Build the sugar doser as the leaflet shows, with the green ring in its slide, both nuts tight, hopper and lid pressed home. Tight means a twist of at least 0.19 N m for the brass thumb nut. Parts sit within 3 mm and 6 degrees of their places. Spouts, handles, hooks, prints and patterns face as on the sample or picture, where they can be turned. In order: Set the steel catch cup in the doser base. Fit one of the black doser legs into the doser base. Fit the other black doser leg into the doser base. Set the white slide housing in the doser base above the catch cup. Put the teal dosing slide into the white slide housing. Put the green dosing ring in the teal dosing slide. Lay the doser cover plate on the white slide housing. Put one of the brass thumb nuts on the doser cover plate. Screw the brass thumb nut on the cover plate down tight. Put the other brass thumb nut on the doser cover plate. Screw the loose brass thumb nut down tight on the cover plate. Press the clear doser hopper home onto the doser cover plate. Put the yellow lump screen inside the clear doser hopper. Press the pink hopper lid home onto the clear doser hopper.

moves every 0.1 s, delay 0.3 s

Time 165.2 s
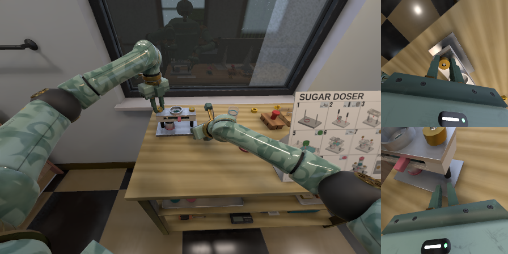C541 R501602361458563565584500554014e575563273 L461581368499600500578501563025e411543319

L502500497502552499500e500509499
L501500498502552499500e498504499
L500500498501552499500e498501499
L499500498501552500500
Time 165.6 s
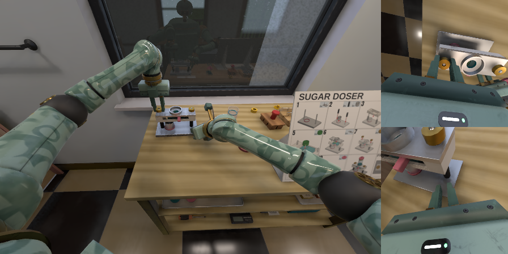C541 R501602361458563565584500554014e575563273 L462581368499600500599501490025e413548320

L498500499501548500500e499502500
L498500499500530500500
L497500500500510500500
hold
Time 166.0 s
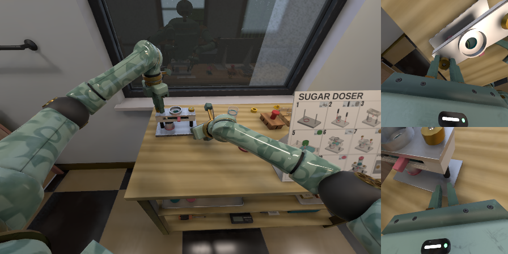C541 R501602361458563565584500554014e574563273 L462581368500600500563500423025e413549320

hold
L497500500500492500513
L497500500500482500500
L498500500499467500500
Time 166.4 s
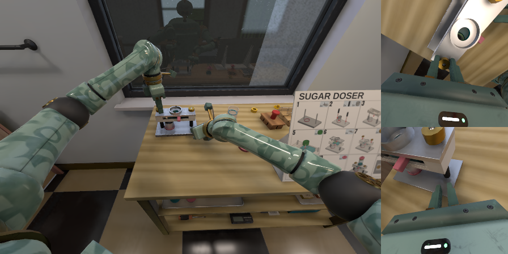C541 R501601361458563565584500554014e574563273 L463580368500600500540500409025e413549320

L500499500499453500500
L501499500499446499500
L500499500499446499500
L500500500499446500500
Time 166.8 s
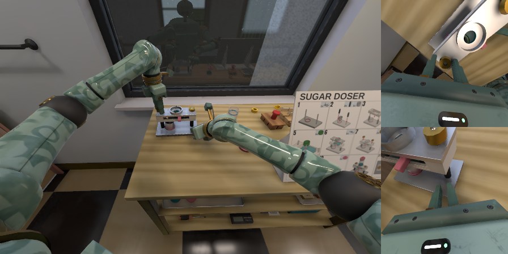C541 R501601361458563565584500554014e575563273 L462581368500600500564500423038e412547320

L500500500498445500500
L500499500499446499500
L500499500499446499500
L500499499499446500500
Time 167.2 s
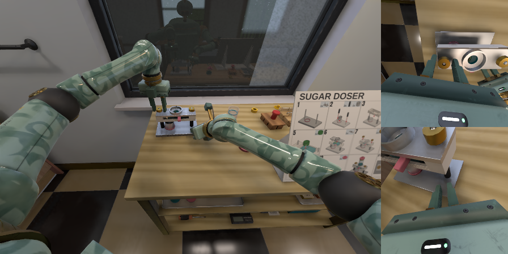C541 R501601361458563565584500554014e575563273 L462581368500600500600500495038e410542319

L500500499498446500500
L501500500498447499500
L500499500499446499500
L500499500499445500500
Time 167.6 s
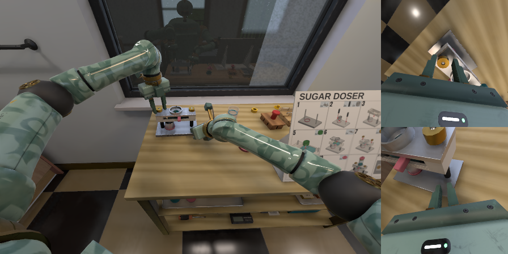C541 R501601361458563565584500554014e575563273 L462580368500600501572500570038e409537319

L500500500498446500500
L501500500498447499500
L500499500499446499500
L500499500499446500500
